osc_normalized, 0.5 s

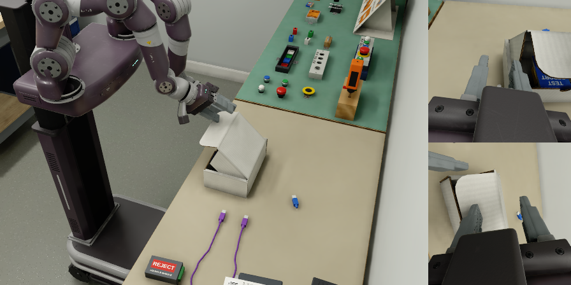R 479 25 204, 67 39 -63, 69 -1 73, 58. L 469 126 138, 95 -6 -32, -10 -99 -10, 33. Base. Camera 855 -1011 1059, -27 70 -66, 93 36 0

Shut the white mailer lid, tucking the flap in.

[0.000, 0.000, 0.000, 0.000, 0.000, 0.000, -0.23, 0.039, 0.156, -0.003, 0.313, 0.305, -0.339, -0.91, 0.000, 0.000, 0.000]
